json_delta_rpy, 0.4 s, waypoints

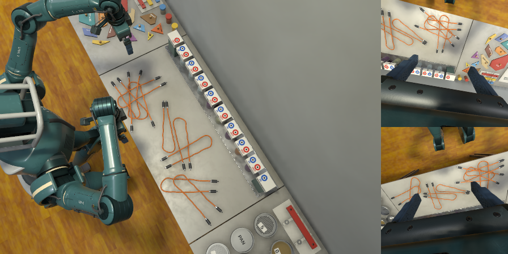R 330 -124 382, 0 0 -100, 0 100 0, 110. L 495 153 463, 0 0 -100, 0 100 0, 110. Base. Camera 381 -507 1429, 17 23 -96, 88 -48 4

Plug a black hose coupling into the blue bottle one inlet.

{"right": {"position": {"x": -0.5, "y": 0.1, "z": 0.3}}, "left": {"position": {"x": -0.6, "y": 0.1, "z": 0.4}}, "base": {"forward": 97.4, "left": 24.7, "turn_left": 0.0}}
